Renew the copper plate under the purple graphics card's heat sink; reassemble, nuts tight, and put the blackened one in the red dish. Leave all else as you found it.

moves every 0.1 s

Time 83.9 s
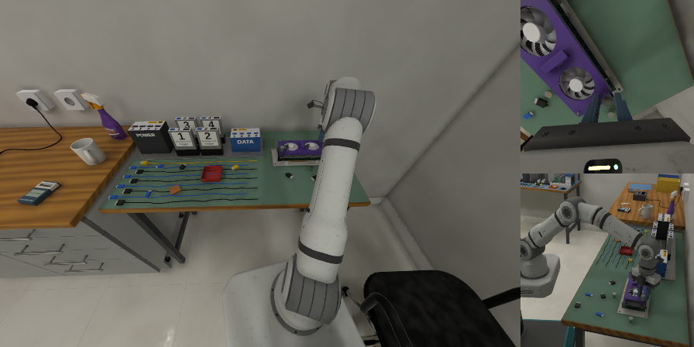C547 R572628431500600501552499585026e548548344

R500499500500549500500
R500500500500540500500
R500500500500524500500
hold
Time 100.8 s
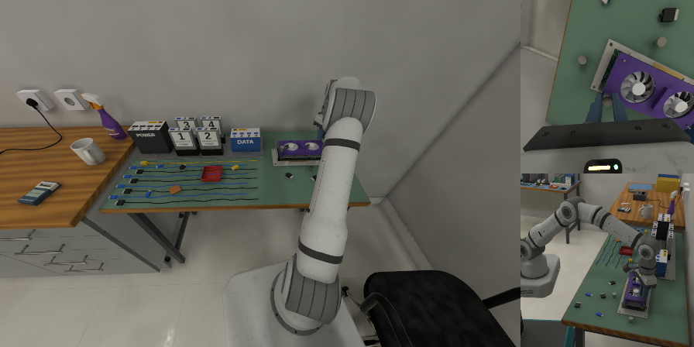C547 R572627431500600501419500441017e548548343

R500500500500445499500
R500500500500445499500
R500500500500445499500
R500500500500445499500
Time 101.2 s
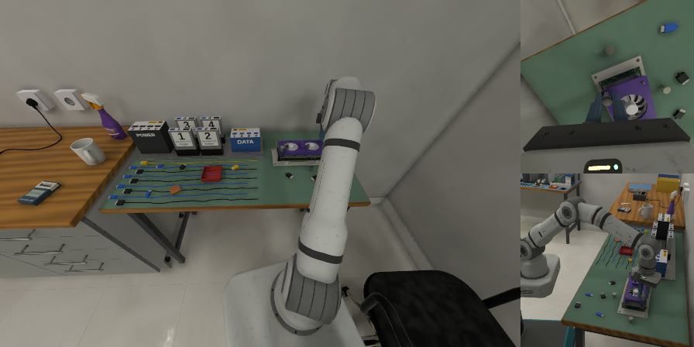C547 R572627431500600500484500401017e548549344

R500500500500445500500
R500500500500445500500
R500500500501445500500
R500500500501446500500
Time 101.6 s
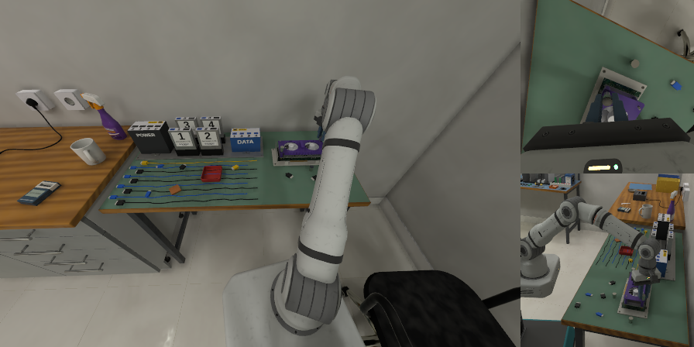C547 R572627431500600501558501419017e548548343

R500500500500451500500
R500500500500459500500
R500500500500475500500
hold
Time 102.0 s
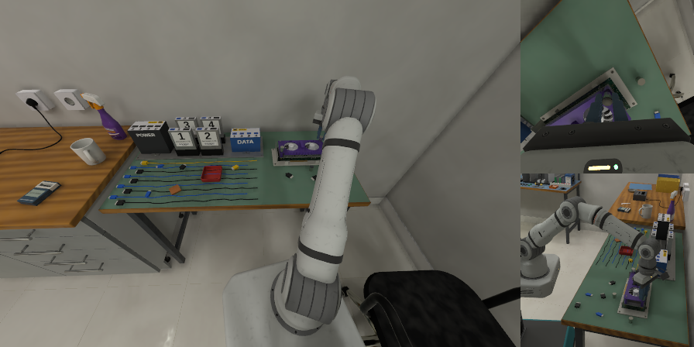C547 R572627431500600500589500455017e548548344

hold
hold
R500500500500501500510
R500500500500505500509
R500500500500517500500
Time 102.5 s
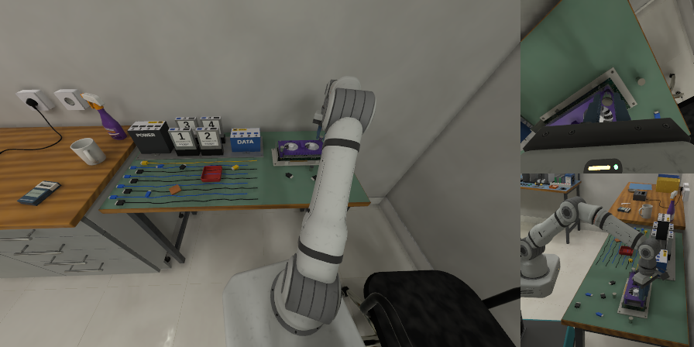C547 R572627431500600500588500453026e548549344

R500499500500531500500
R500499500500544500500
R500499500500551500500
R500500499500554500500
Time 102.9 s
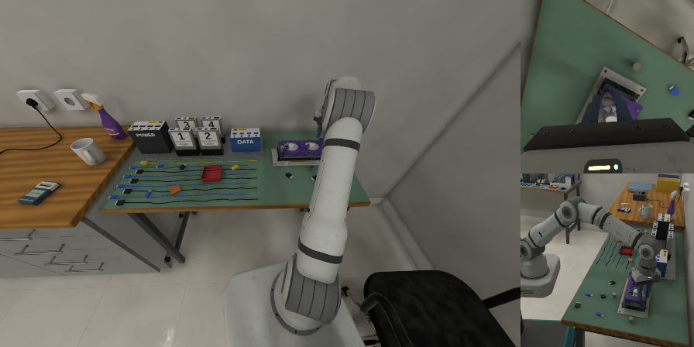C547 R572627431500600501549501413026e548549344

R500500499500555500500
R500500500500555500500
R500500500500555500500
R500500500500555500500
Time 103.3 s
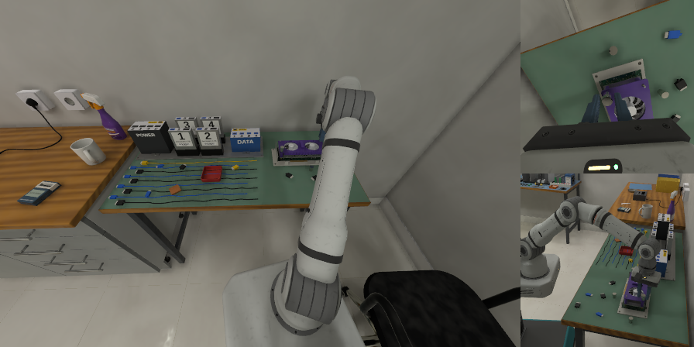C547 R572627431500600501474501403026e548548343

R500499500500555500500
R500499500500555500500
R500500500500555500500
R500500500500555500500
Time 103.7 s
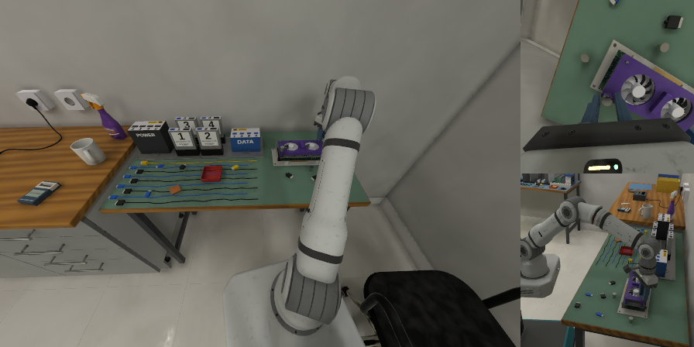C547 R572627431500600501413501450026e548548343

R500500500500555500500
R500500499500555501500
R500500499501555501500
R500499500500555500500
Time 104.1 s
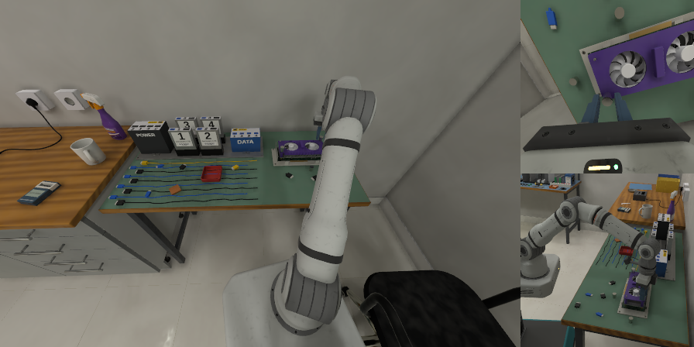C547 R572627431500600501403500526026e548548343

R500499500500555500500
R500500500500555500500
R500500499500555500500
R500500500500555500500
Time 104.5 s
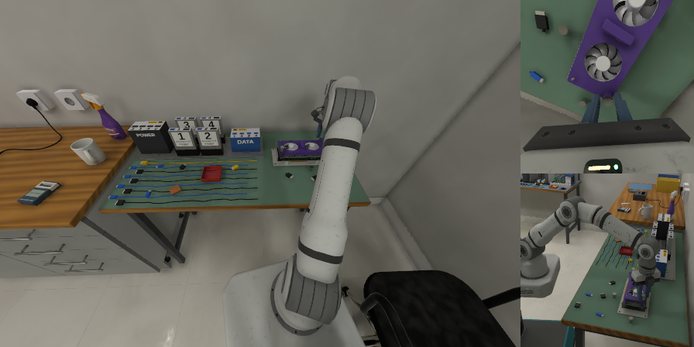C547 R572627431500600501450500587026e548548343

R500500501500555500500
R500500500501555501500
R500500499501555501500
R500499499500555500500
